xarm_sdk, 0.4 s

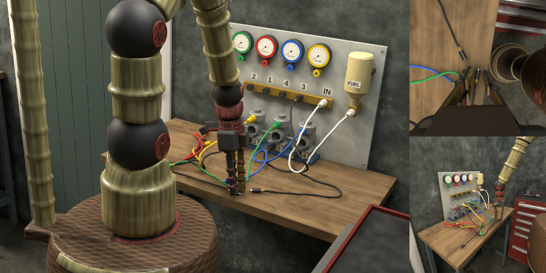R 409 -167 28, -4 -13 -99, -98 21 1, 26. Base. Camera -915 -298 746, 91 15 -39, 18 -98 3
arm.set_servo_cartesian([408.9, -167.2, 28.1, 179.4, -7.8, -102.0])
arm.set_gripper_position(170)
base.move(0.0, 0.0, 0.0)

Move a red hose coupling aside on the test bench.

arm.set_servo_cartesian([444.4, -119.8, 78.1, 179.6, -7.3, -90.3])
arm.set_gripper_position(145)
base.move(0.1, 0.0, 0.0)
